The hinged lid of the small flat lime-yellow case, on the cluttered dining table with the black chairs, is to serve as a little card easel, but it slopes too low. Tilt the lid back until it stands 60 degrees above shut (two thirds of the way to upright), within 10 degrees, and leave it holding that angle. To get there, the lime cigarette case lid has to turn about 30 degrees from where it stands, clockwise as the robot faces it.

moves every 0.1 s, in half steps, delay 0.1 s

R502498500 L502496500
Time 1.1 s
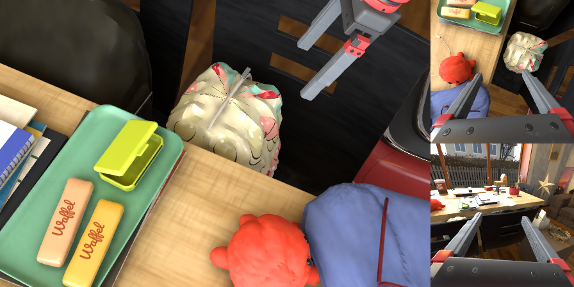C559 R525636509426511434434505575080e622633533 L537649364460591495504507600080e612601374

R502502500 L502500500
R502516500e498518502 L502514502e498518502
R504534501e500536502 L502534502e500538502
R504552501e500550502 L502552502e500552502
R502556502e500552502 L502556500e500554502
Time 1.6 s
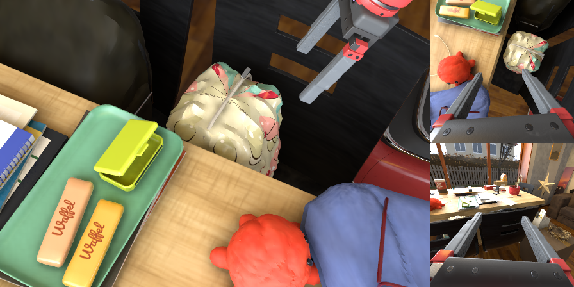C559 R525639509426511434434505575080e621635533 L537652364460591495504507600080e612604374

R502554502e500552502 L502554500e500554502
R504550501e500552502 L504550501e500552500
R504544501e498550500 L504544501e498550500
R502532500e498544500 L504532501e498540498
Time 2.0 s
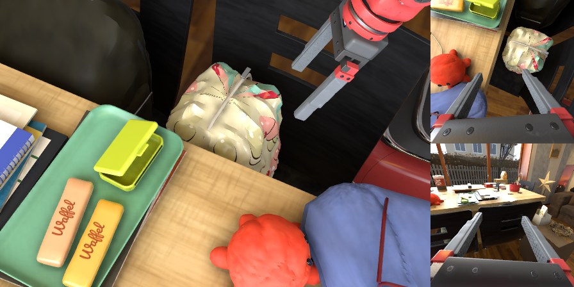C559 R525650509426511434434506575080e622645534 L537663364460591495504507600080e612613375

Le496524497
hold
hold
hold
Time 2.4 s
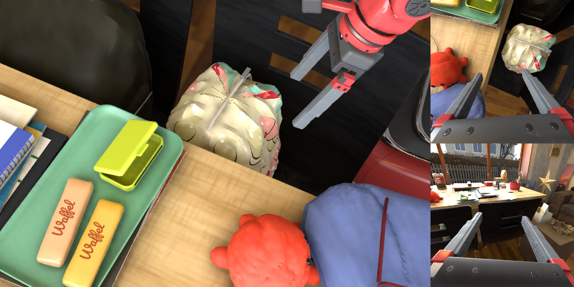C559 R525654509426511434434506575080e621650533 L537667364460591495504507600080e612618374

hold
L490498500503492505470
L476502500508482510500
L462504498514472515500
L456506496516466515500
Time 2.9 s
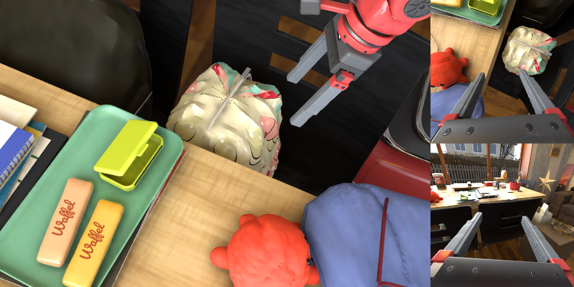C559 R525654509426511434434506575080e621650534 L535667364458591495500505600063e611619374

L452506496517464517500
L450504495519464519500
L450504495521464520500
L450504495521462520500
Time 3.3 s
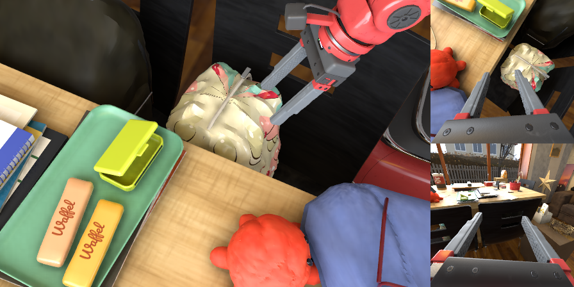C559 R525654509426511434434506575080e621650534 L526669363450587495479493598050e607622376

L450504495521462518500
L452504496523464518500
L450502495523466520500
L452504496525466521500
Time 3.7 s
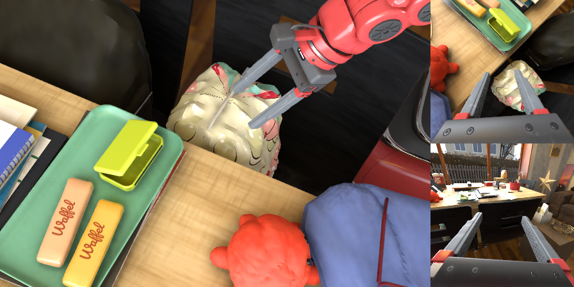C559 R525654509426511434434506575080e621650534 L517670362442582495460477589050e603625378

L452506496525466519500
L452504494525466519500e475526518
L454504496527468519500
L454506496527468521500
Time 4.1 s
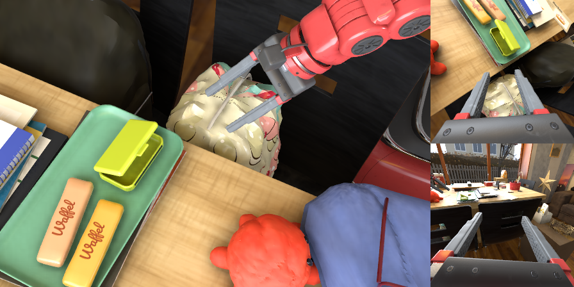C559 R525654509426511434434505575080e621650533 L508671361435576495447459574050e599628380

L456508496529468519500
L458510497529470519500
L458508497529470519500
R504498501 L462512498530472517500
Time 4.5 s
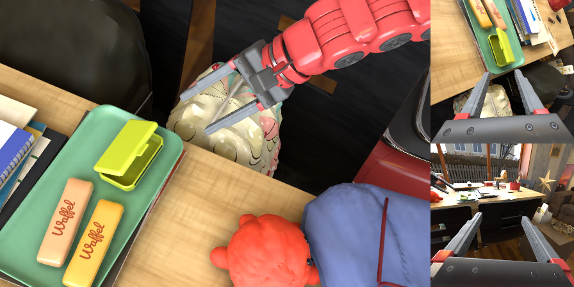C559 R525654509426511434434505575080e621650534 L499672360427568495441441555050e595632383

L468508499526476517500
L476506500522480514500
L488504498
L494498499
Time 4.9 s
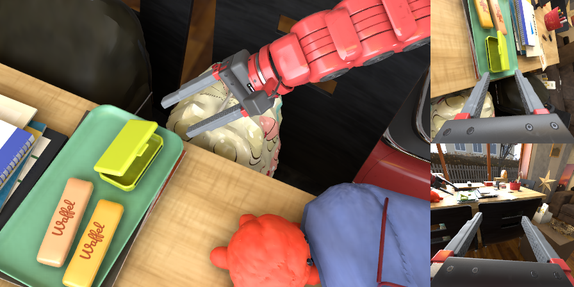C559 R525654509426511434434506575080e622650533 L493675360422562495440428535050e591635385

hold
hold
hold
hold
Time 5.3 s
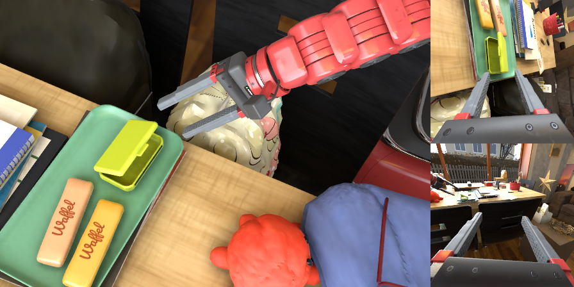C559 R525654509426511434434505575080e622650533 L492675360421561494441426532050e591636385

hold
L504494501
L506492501
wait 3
L486496502
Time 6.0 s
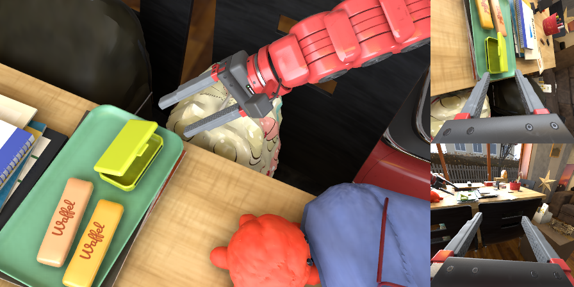C559 R525654509426511434434505575080e622650533 L492674360421561494441426532050e592636385

L469494501502498500500
L460502499
L460518497
L462530499
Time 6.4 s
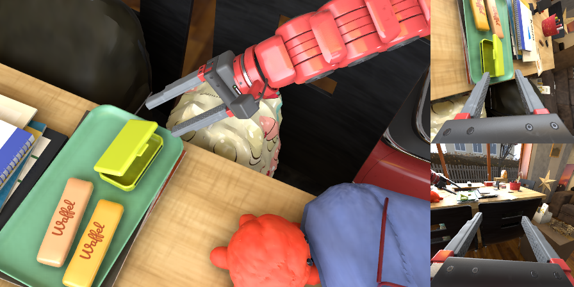C559 R525654509426511434434506575080e622650533 L487675359421561495441426531050e587634386

L462526499
L472522499
L480518501
L490508498
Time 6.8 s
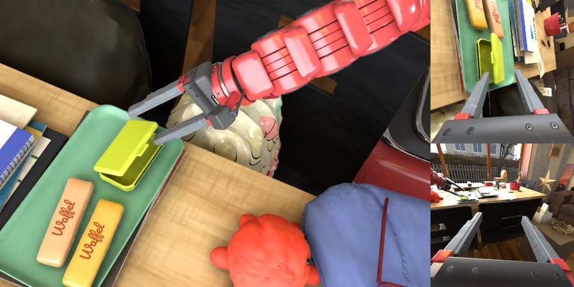C559 R525654509426511434434506575080e622650533 L480680359421561495441425531050e578633388

L496504499498500500460
L502500500498500500460
L502496500500500500460
L504496501
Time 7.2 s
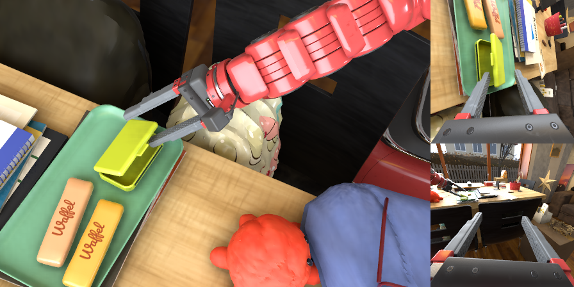C559 R525654509426511434434505575080e622650533 L479681359421561494441426532041e576632388

L504496501500500500473
hold
L502496500
L500494502495500493500
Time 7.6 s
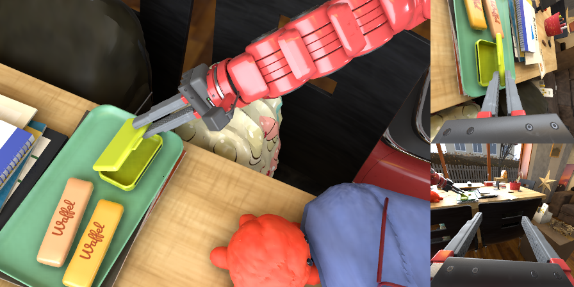C559 R525654509426511434434505575080e622650533 L479681359421561494441426531010e576632388

L497490504491500484500
L493488505486500475500
L491486505485500471500e441444526
L491486507483498469500
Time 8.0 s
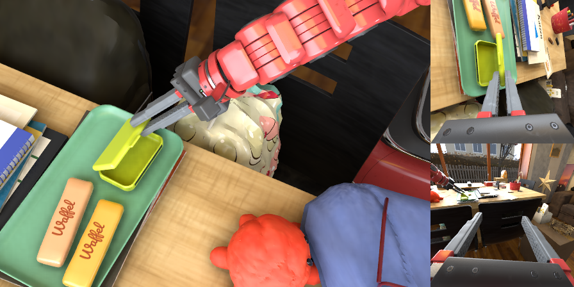C559 R525654509426511434434505575080e622650533 L478680359427568491434434536010e572628390

L491488505483498469500
L493486507484498473500
L495488505488500478514
L497490506492500486500
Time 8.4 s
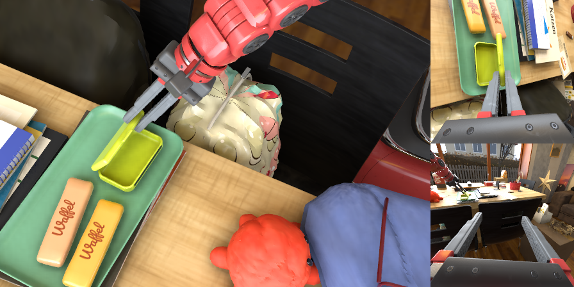C559 R525654509426511434434506575080e622650533 L476678360440578484424450540010e561617396

L501494504495500491500
hold
hold
hold
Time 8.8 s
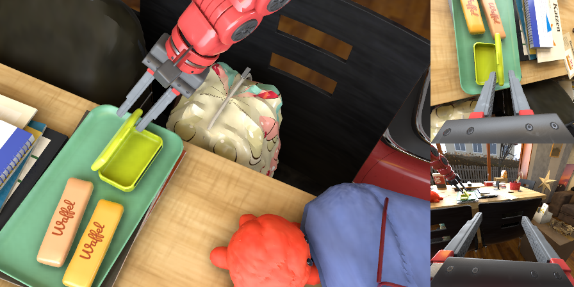C559 R525654509426511434434505575080e622650533 L476678361444581482421455542024e556611399

hold
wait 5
L516482503500500500510
L528464505500500500536
L543440509
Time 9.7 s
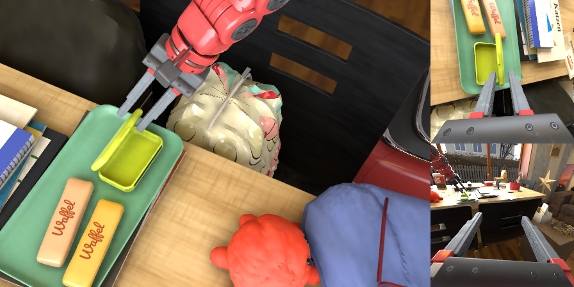C559 R525654509426511434434506575080e622650533 L476677361444581482421455541024e556611399

L552424515500500500540e568514481
L552426519500500500536
L546440518
L526464513
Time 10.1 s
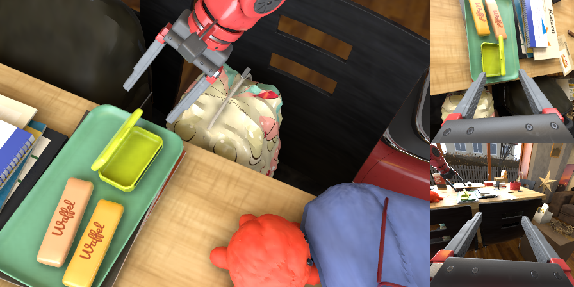C559 R525654509426511434434506575080e622650533 L483668362444581481421455541065e568614397

hold
L504494503
hold
hold
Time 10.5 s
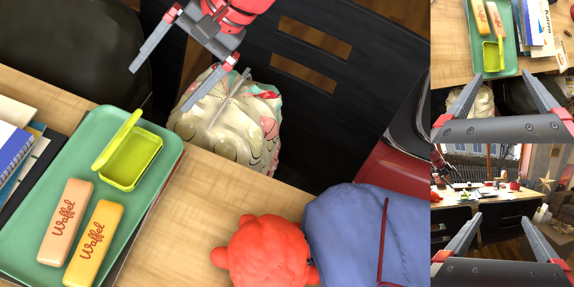C559 R525654509426511434434505575080e622650534 L487662364444581481421455542080e572613395

hold
L504496501
hold
hold
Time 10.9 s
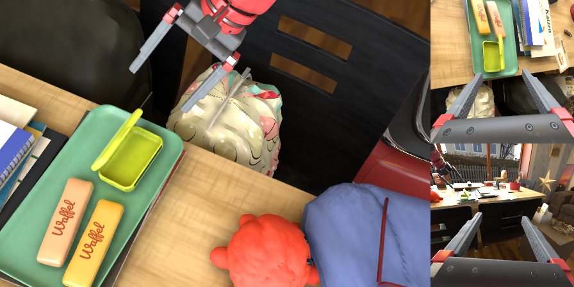C559 R525654509426511434434505575080e622650533 L487662364444581482421455542080e572613394

hold
hold
hold
hold
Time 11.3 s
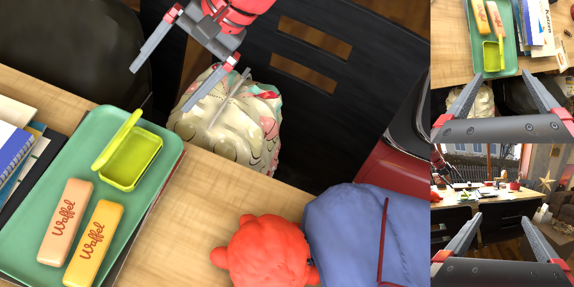C559 R525654509426511434434505575080e622650533 L487662364444581482421455541080e572613394

hold
hold
hold
hold
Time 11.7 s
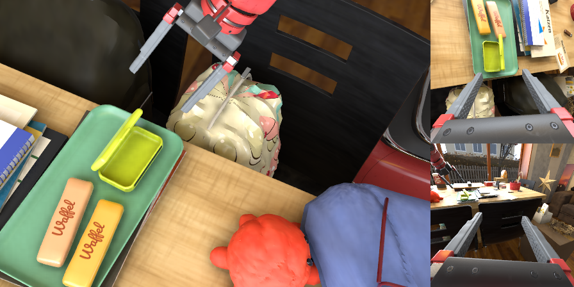C559 R525654509426511434434505575080e622650533 L487662364444581482421455541080e572613394

done
